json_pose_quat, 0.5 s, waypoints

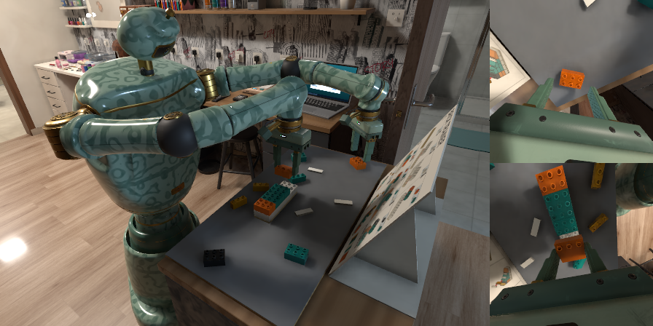R 521 105 104, -2 -1 -100, -100 3 2, 47. L 647 374 61, 0 0 -100, -74 68 0, 66. Base. Camera 856 -522 544, -52 68 -51, 81 59 -5
{"right": {"position": [0.521, 0.105, 0.104], "rotation": [0.010, 0.697, -0.717, -0.002], "gripper": 0.047}, "left": {"position": [0.647, 0.374, 0.061], "rotation": [0.000, -0.403, 0.915, 0.002], "gripper": 0.066}, "base": [0.000, 0.000, 0.000]}

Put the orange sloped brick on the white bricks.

{"right": {"position": [0.521, 0.114, 0.065], "rotation": [0.004, 0.713, -0.701, 0.000], "gripper": 0.037}, "left": {"position": [0.647, 0.373, 0.061]}}
